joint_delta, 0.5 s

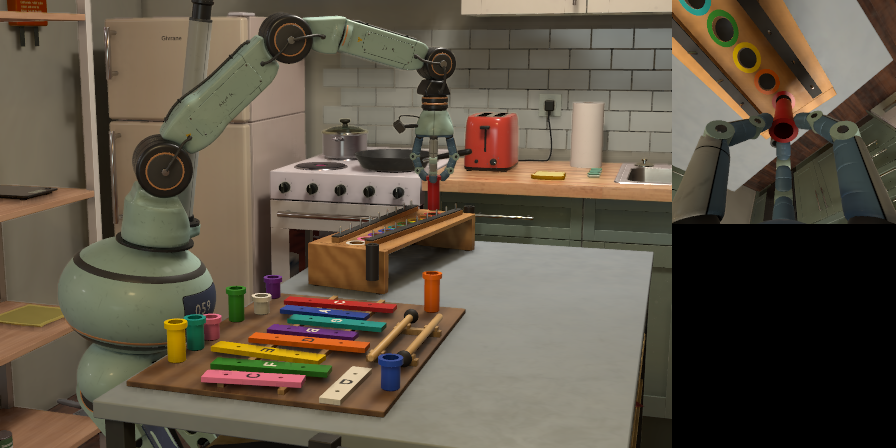R joints -35 32 67 -5 74 -66, 480 335 175, 0 0 -100, -21 98 0, 28, tips 0 -22 146, 19 10 146, -20 11 146. Torso joints 265. Base. Camera 1011 -1837 483, -33 93 -19, 94 33 -1

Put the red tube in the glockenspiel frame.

R502510529499460501485t500508497i491493496m509495496 B500500500
